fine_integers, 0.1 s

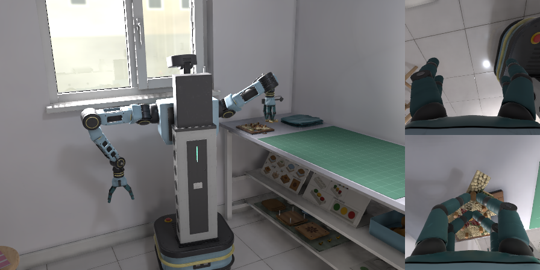R 229 -583 825, 0 -1 -100, -100 9 0, 7, tips 19 -10 131, 19 13 131, -19 6 130, -19 -6 130. L 101 394 458, 0 0 -100, 0 -100 0, 112, tips 19 66 131, 19 -66 131, -19 -66 131, -19 66 131. Base. Camera -1837 407 1365, 93 -24 -28, -26 -97 -2
22866,-58322,82542,21109,-23200,103,678,1856,-987,13079,1857,1310,13091,-1857,564,13040,-1857,-591,13032,10054,39408,45755,31413,2,-18,11170,1857,6609,13105,1857,-6609,13104,-1857,-6609,13104,-1857,6609,13104,0,0,0

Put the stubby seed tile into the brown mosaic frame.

22283,-55659,82567,13905,-28143,-37,0,1856,-242,12796,1857,63,12598,-1857,-409,12583,-1857,351,12598,10050,39397,45761,31410,2,-11,11170,1857,6610,13104,1857,-6609,13104,-1857,-6609,13104,-1857,6613,13101,-2,2,1
